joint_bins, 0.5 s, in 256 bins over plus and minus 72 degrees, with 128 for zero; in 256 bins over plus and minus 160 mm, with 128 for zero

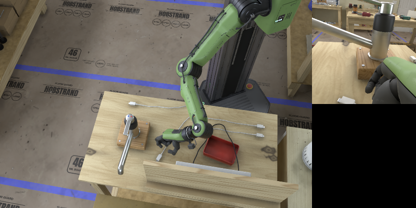R joints 7 49 79 -101 139, 376 -643 35, 23 -42 -88, -80 -60 8, 15, tips 17 26 106, 17 69 107, 6 43 74, -10 41 66. Torso joints 746. Base. Camera 858 -814 1393, -46 14 -88, 36 93 -4

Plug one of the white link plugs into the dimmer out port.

131 127 124 130 129 39 128 128 128 128 128 128 128 128 128 128 128 128 128 128 128 128
